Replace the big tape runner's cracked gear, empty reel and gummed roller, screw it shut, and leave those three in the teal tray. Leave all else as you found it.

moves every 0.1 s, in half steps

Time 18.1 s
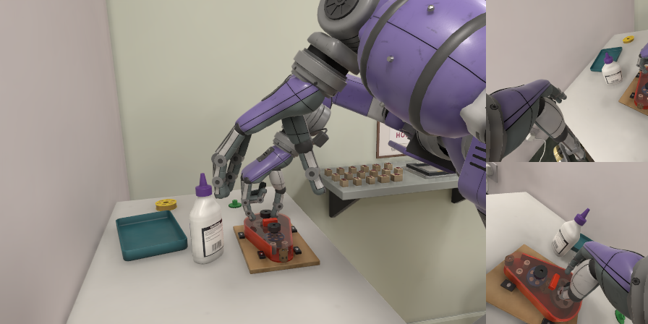C514 R503573450500600500401500483019t517522625i515569625m507544574r490540566e544510528 L505536376500600500598500480096t515512623i521394624m504394625r487393622e565523315

R515500561
R542500527t497507499
R543500472e490484484
R523500435e459474447
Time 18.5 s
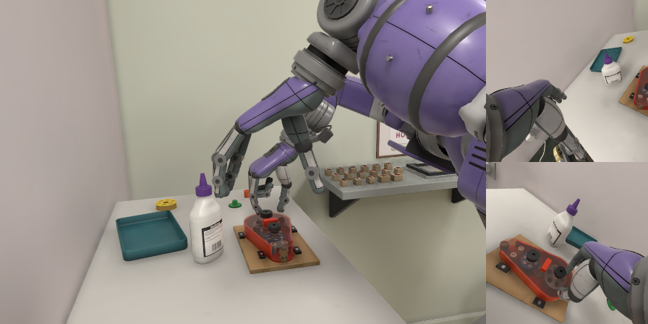C514 R508573456500600500401500484020t515524624i515573626m507544574r490540566e549512534 L505536376500600500598500480096t515512623i521394624m504394625r487393622e565523315

R487500440
R459502475i501493499
R457500528
R476502564i500499500
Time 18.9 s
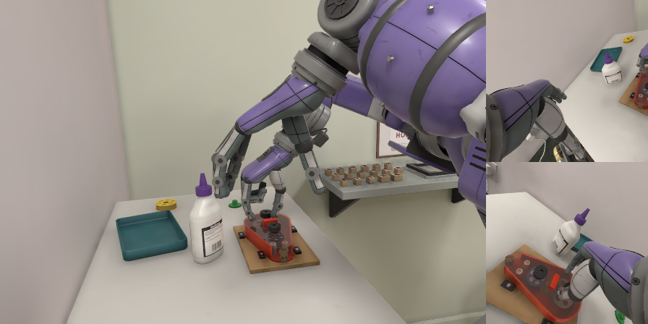C514 R503573450500600500401500483019t517523624i515569625m507544574r490540566e544510528 L505536376500600500598500480096t515512623i521394624m504394625r487393622e565523315

R513500560t498501500
R541500526t497507499i500501500
R544500473t500502500e492484485
R522500437e461472448
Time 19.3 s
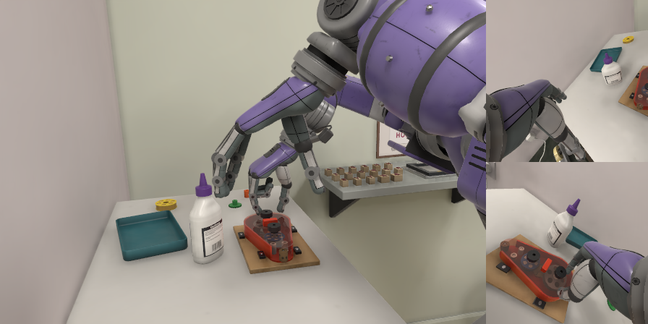C514 R508573457500600500401500484018t515524624i515570625m507544574r490540566e549512533 L505536376500600500598500480096t515512623i521394624m504394625r487393622e565523315

R486500442
R459500474i500492499
R456500527i500498500
R477500562
